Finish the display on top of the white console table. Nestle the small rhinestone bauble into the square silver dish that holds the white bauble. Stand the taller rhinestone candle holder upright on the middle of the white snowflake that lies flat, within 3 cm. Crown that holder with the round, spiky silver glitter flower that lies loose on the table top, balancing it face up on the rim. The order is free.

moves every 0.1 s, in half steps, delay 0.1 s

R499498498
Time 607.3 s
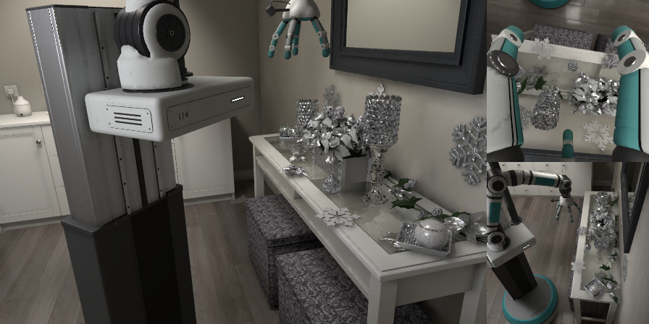C519 R543514534500600500554500584158t500410647i585472647m553573647r447573647l415472647e477415465

R499504498
R498516497e502518503
R498530497e501536502
R499542498e502546503
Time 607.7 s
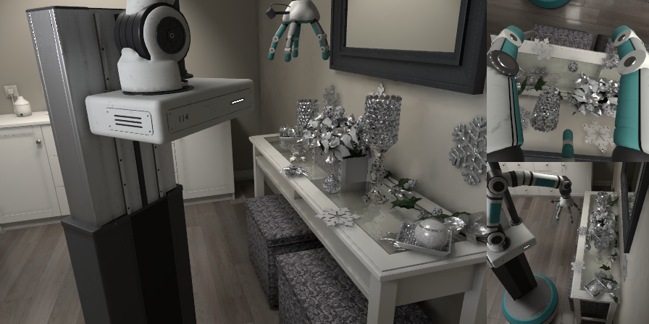C519 R543517534500600500554500584158t500410647i585472647m553573647r447573647l415472647e478416465

R499552498e505546506
R499550498e505544506
R499540498e502542503
R499536498e501542502
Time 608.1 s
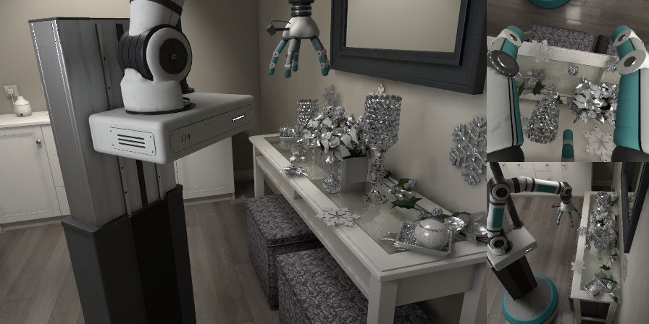C519 R543528534500600500554500584158t500410647i585472647m553573647r447573647l415472647e478426465

R498536497e501542502
R499538496e501542502
R500536497e501542502
R499526498e500542500
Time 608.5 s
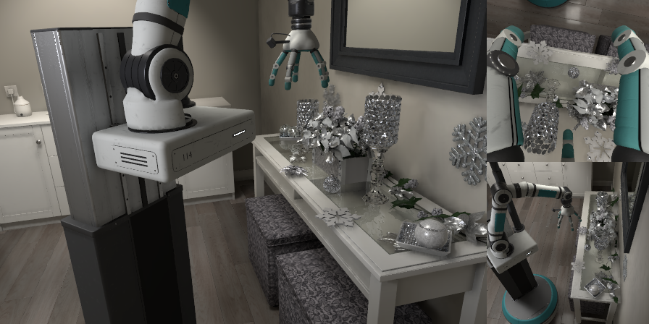C519 R543537534500600500554500584158t500410647i585472647m553573647r447573647l415472647e478434465

R499512498
hold
R499498498
hold
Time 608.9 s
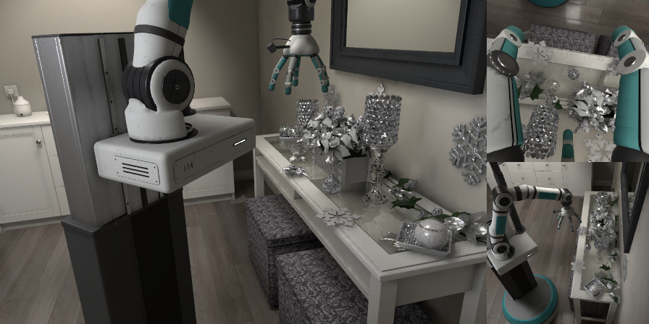C519 R543539534500600500554500584158t500410647i585472647m553573647r447573647l415472647e477440465

hold
R500508500500502497500t500503500i497501500m498498500r502498500l503501500
R500518503502502493500t500506500i494502500m496495500r504495500l506502500
R501534507503504490500t500509500i491503500m495493500r505493500l509503500
R503546510505506486500t500510500i491503500m494492500r506492500l509503500
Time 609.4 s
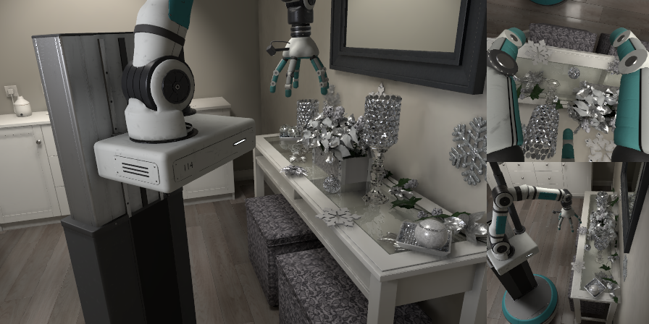C519 R544541534502600500555499583157t500414647i582473647m551570647r449570647l418473647e477440465

R504560515506508482500t500509500i491503500m494492500r506492500l509503500
R504570518506508478500t500507500i490503500m494491500r506491500l510503500
R505576516506510478500t500505500i490503500m494491500r506491500l510503500
R505578513507510477500t500505500i490503500m494491500r506491500l510503500
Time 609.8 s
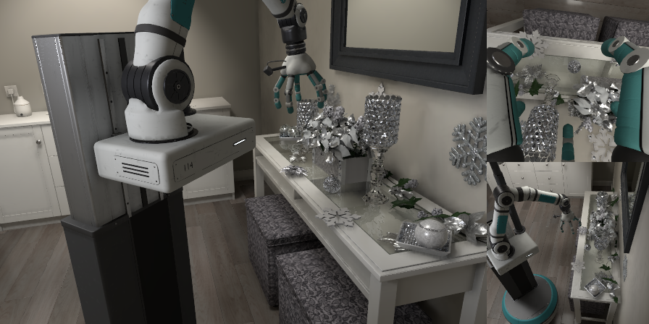C519 R545554538515599503559489580132t500426647i570477647m543560647r457560647l430477647e478441468

R509578511506510475500t500506500i490504500m494491500r506491500l510504500
R509578511506510475500t500507500i490504500m493491500r507491500l510504500
R507578509507510477500t500508500i491503500m494493500r506493500l509503500
R507576509508508478500t500509500i496501500m497497500r503497500l504501500
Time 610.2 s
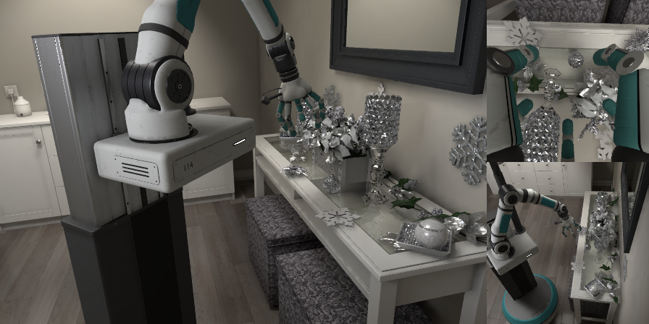C519 R548572541532595505562475574109t500433647i557482647m535548647r465548647l442482647e481445476

R509572511507508479500t500509500i497501500m498498500r502498500l503501500
R508570514506508478500t500498499i497501499m498497499r502497499l503501499
R508570517506508478500t500508499i483505497m490486497r510486497l517505497
R509572518507510477500t500503500i499500500m500499500r500499500l501500500
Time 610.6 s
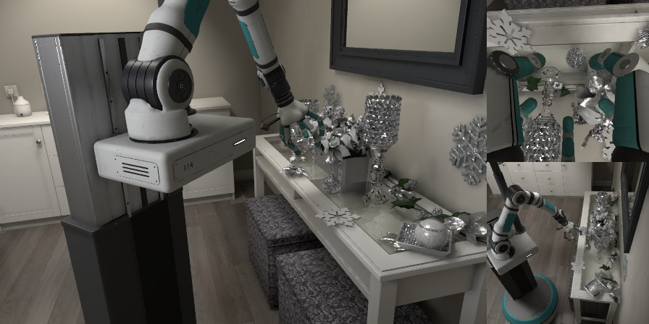C519 R550588544547588507561462569096t500442647i552483647m532544647r468544647l448483647e485453487

R512572521507510477500t500501500i502499500l498499500
R514572525507510477500t500501500i507498501m505506501r495506501l493498501
R517564522507508477500t500501500
R521554517507506479500
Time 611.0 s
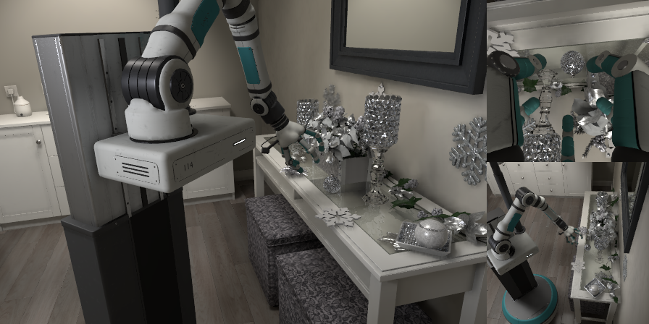C519 R553604549561579506559449563091t500444647i549484646m531542647r469542647l451484646e489466501

R520540510506506485500
R518524504503504490500
R511512501501502494500
hold
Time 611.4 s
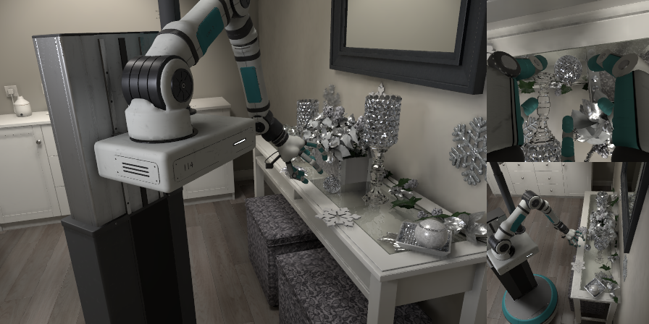C519 R557614552570572506556441558092t500446647i551484647m532543647r468543647l449484647e491477508

R502498499502500499500
hold
hold
R509506498t500504500i497501500m498497500r502497500l503501500
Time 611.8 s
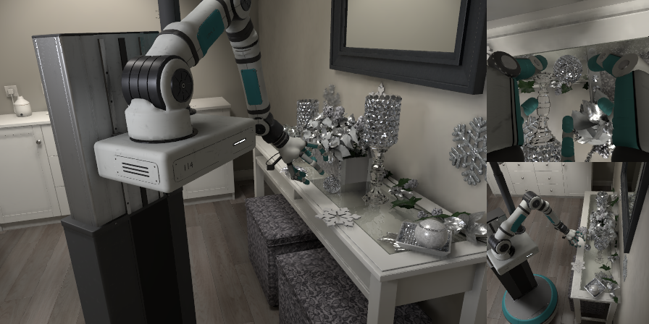C519 R558614552570571506555440558092t500446647i551484647m532543647r468543647l449484647e492478509

R517514499t500507500i493502500m496494500r504494500l507502500
R527526499t500510500i490503500m494492500r506492500l510503500
R536532500t500510500i489504500m493491500r507491500l511504500
R534532501t500511500i489504500m493491500r507491500l511504500
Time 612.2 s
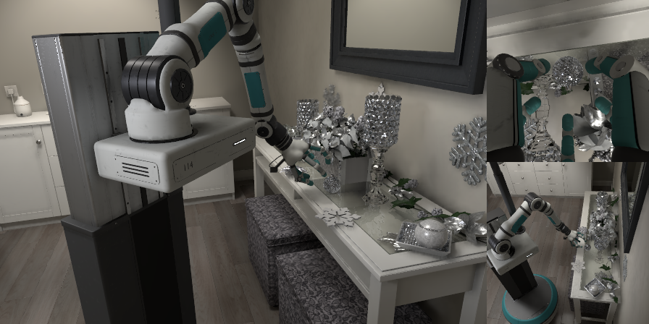C519 R561618552570571506555440558079t500453647i545485647m528538647r472538647l455485647e494482509

R531528501t500511500i490503500m493491500r507491500l510503500
R526524500t500503499i495501499m497496499r503496499l505501499
R524522499t500501500i499500500m500499500r500499500l501500500
R522522498500498500500t500502500i498501500m499498500l502501500
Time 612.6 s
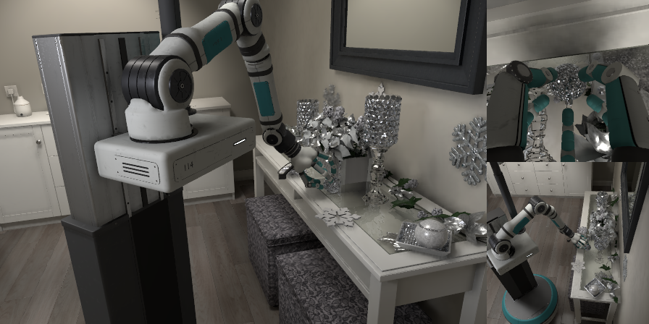C519 R568624553571571506555440558056t500465646i533489646m521529646r478531647l467489646e499489510

R516522498t500503499i496501499m498497499r505493498l504501499
R506516498t500505498i492503497m495493497r510486496l508503497
hold
hold
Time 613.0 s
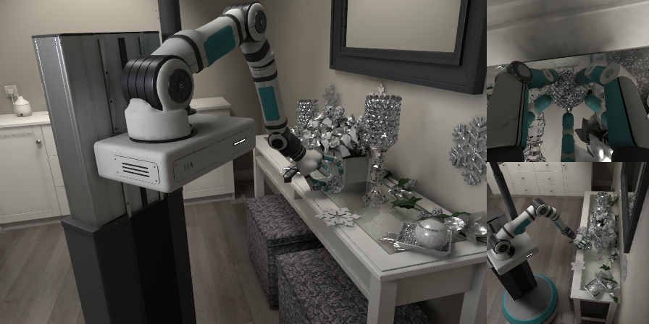C519 R573627554572570507554439558059t500467645i529490645m519526645r472539648l469490646e502492510

Rt500501500m497497499
Ri498501500l505502499
R487510493t500499501i501500501m499499500r509486497l502501500
R477510490t500495501i505498501m502503501r507490498l498499500
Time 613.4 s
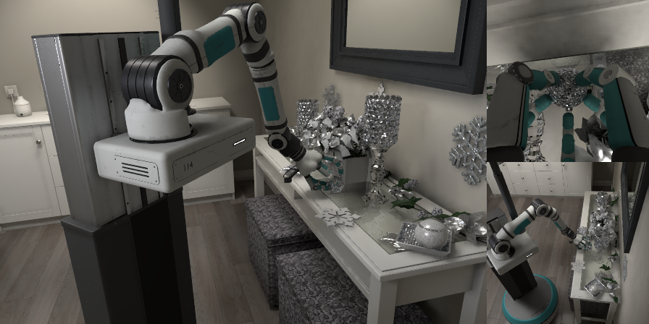C519 R572627554572569507554439558057t500469645i528491645m518525645r473539648l469490646e501492511

R471510489t500493502i508497502m504505502r505492499l495498501
R469510489m504505501
R467508490r509487498
R469508489t500499500m501502500r511483497
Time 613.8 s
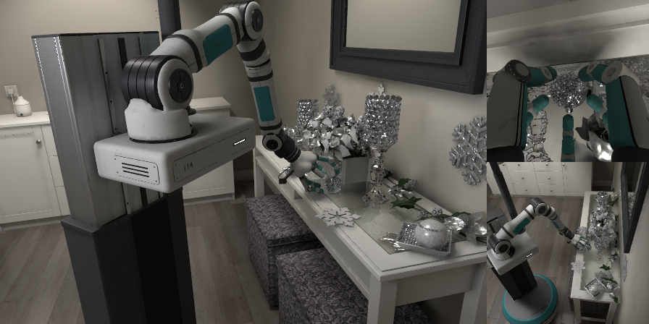C519 R567627553572569507553439558069t500463647i535488647m522529647r469543648l465488647e499491511

R469508489i501500500r513481496
R469510489r515479495
R471512489r516478495
R477512490r517478495
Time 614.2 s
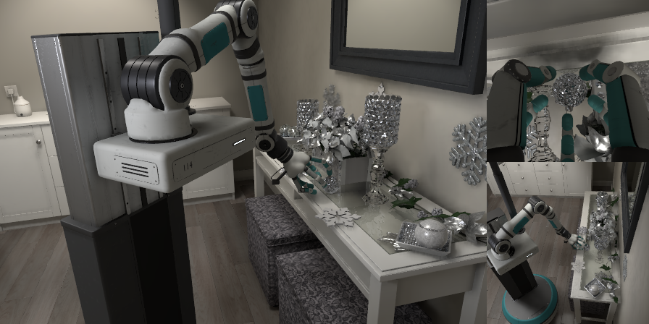C519 R561627551572569507553438558067t500462647i536488647m522531647r471538647l464488647e496490512

R487512493r517479494
R495514494r516481495
Rr514484495
Rr512487497
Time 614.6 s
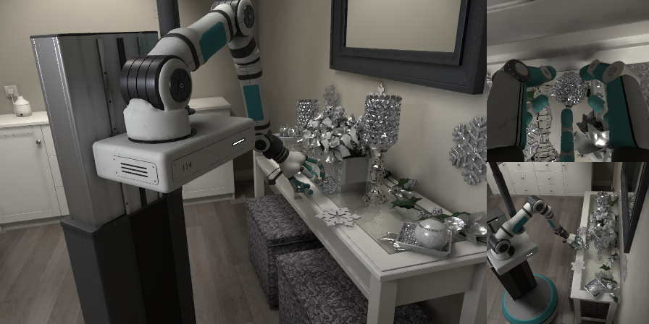C519 R558627551572569507553438558055t500462647i536488647m522531647r481524644l464488647e494489513

Rr499503502
Rr491512505
Rr490513504
hold
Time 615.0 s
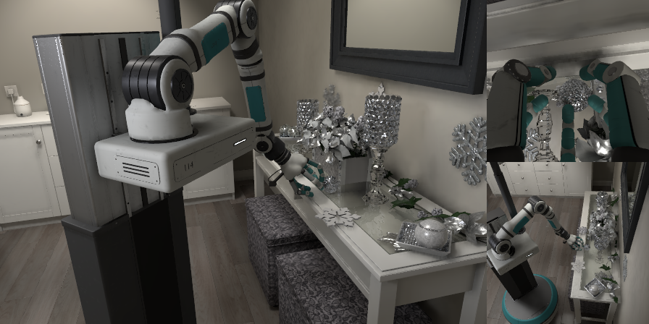C519 R559628550571570507555440558055t500462647i536488647m522531647r483525645l464488647e495489513

Rr497504501
hold
Rt500499500i501500500r499501500l499500500
Rt500496500i504499500m502503500r497504500l496499500
Rt500495500i505498500m503505500r496505500l494498500
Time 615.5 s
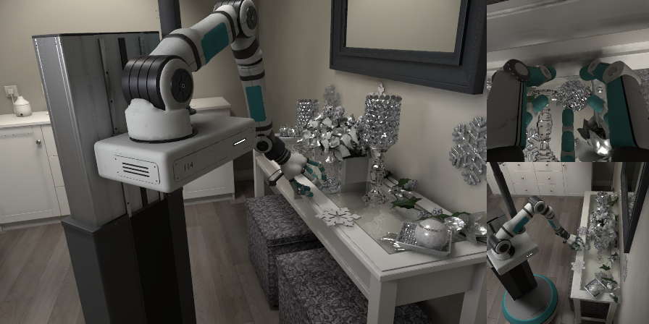C519 R559628550571571507555440558061t500461647i536488647m522531647r478531646l464488647e495489513

Rt500496500r497504500
hold
Rl499500500
hold
R508494501502502499500
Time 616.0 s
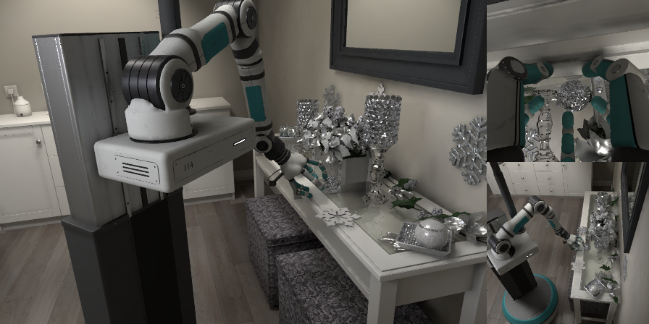C519 R558628550571571507555440558071t500457647i541486647m525535647r474535646l459486647e495489513

R519488505
R530482509502504499500
R540480512504504499500
R541490511504504499500
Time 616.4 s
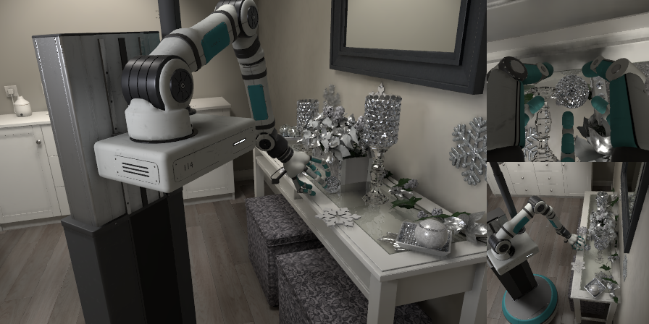C519 R562626552571570506555439557071t500457647i541486647m525535647r474535646l458487647e497489512

R534506504502502499500
R527516502
R521516501
R512510499
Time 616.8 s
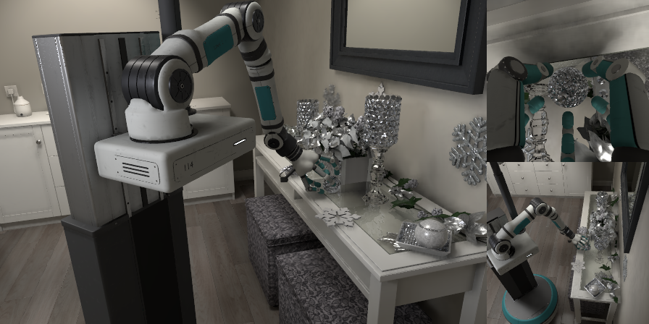C519 R570627554572569506556438555071t500457647i541486647m525535647r474535646l458487647e500492511

hold
hold
Rt500499500
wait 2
R498498497
Rt500498500
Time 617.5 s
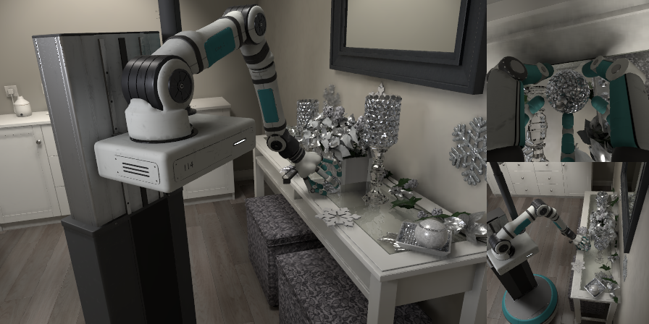C519 R572628554572569506556438555071t500457646i541486647m525535647r474535646l458487647e501494511

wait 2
Rt500500501i498501500m500499500r500499500l501500500
Rt500504500i495502500m497496500r503497500l505501500
Rt500507500i495502500m495493500r505494500l508503500
Rt500505500i495502500m497496500r503496500l505502500
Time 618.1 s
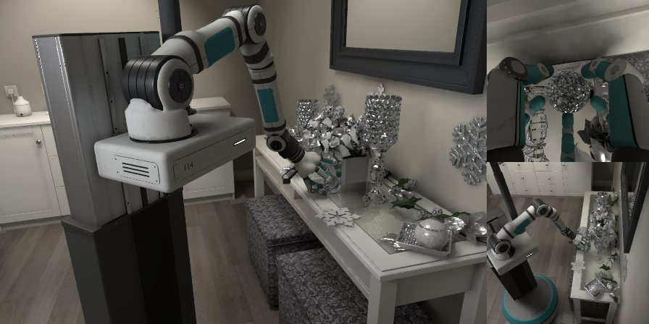C519 R572628554572569506556438555067t500459647i538488647m524533647r476534646l461487647e501493511

Rt500505500i495502500m497496500r503496500l505502500
Rt500505500i495501500m500499500r503496500l501500500
Rt500502499i496501498m497496498r502496498l505502498
Rt500505498i491503497m494492497r505492497l510503497
Rt500508497i488504495m492489495r508489495l513504495
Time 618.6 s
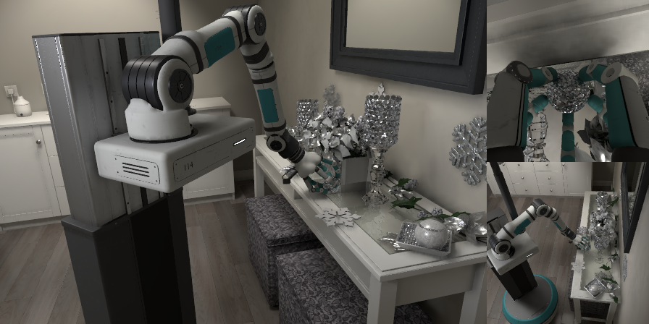C519 R572628554572569506556438555058t500464647i534489647m522530647r478530647l465489647e501493511

Rr507490496
Rm493490496
hold
Rr507491496
hold
R492492496
R481486495
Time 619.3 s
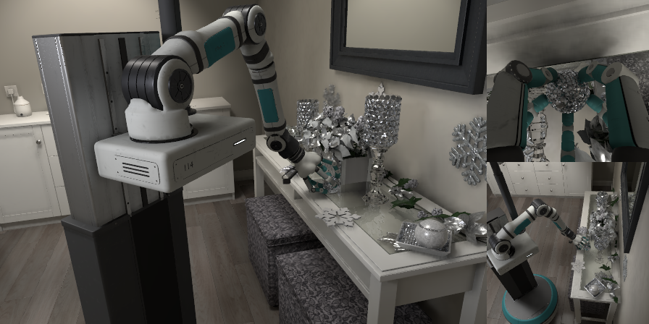C519 R572628554572569506556438555056t500465646i534489646m521529646r479529646l466489646e501494511

R465476492498498504500
R455468482496498508500
R469468458493496513500
R493474432488494520500
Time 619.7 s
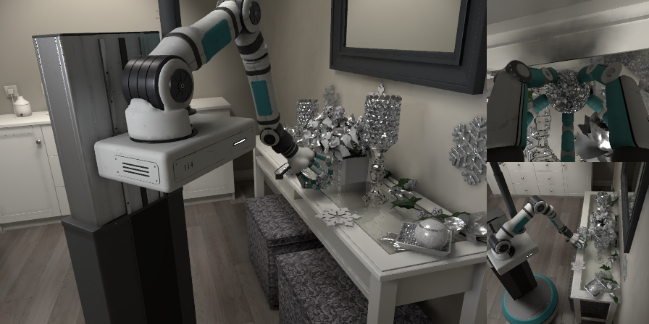C519 R564623551569572506557441557056t500465646i534489646m521529646r479529646l466489646e498487510

R515484415487494525500
R528490412487492525500
R536494413486492524500
R539496416486494524500
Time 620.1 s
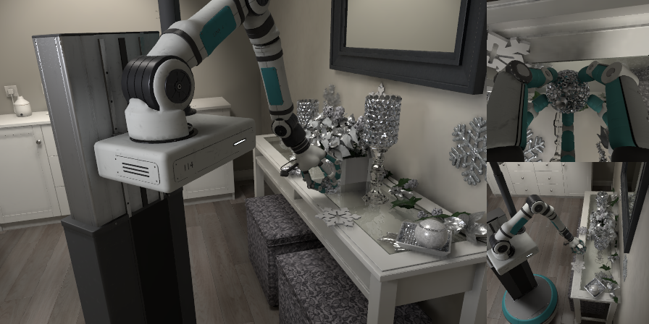C519 R567620533555584501563458566056t500465646i534489646m521529646r479529646l466489646e503476500

R536496426489494521500
R533496436490494520500
R533494441489494519500
R534494443488494517500
